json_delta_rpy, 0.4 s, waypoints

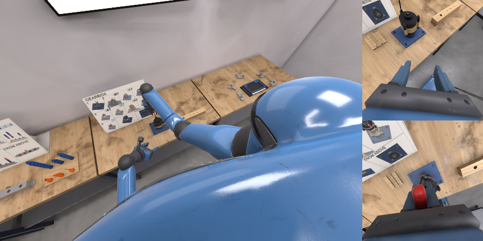R 616 -90 162, 0 0 -100, -29 -96 0, 22. L 394 20 136, 39 -52 -76, -80 -60 0, 60. Base. Camera 90 -31 881, 45 -24 -86, -47 -88 0

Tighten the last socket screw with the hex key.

{"right": {"position": {"x": 0.2, "y": -0.4, "z": -6.6}, "grip": 0.00}, "base": {"forward": 0.1, "left": 0.0, "turn_left": 0.0}}
